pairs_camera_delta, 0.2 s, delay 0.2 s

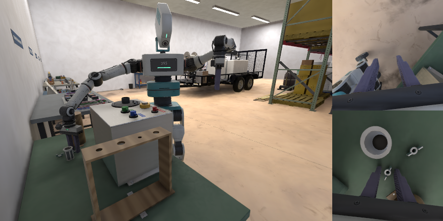R -576 252 973, 1 96 28, -97 -6 23, 33. L 310 -143 939, 2 96 28, -22 28 -94, 47. Base. Camera 522, -2 -96 -28

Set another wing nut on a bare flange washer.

R: position x=+0 y=+0 z=+0 rotation rx=+0.0 ry=+0.0 rz=+0.2 grip=-33 | L: position x=+0 y=+0 z=+0 | base forward=+0 left=+0 turn_left=+0.0
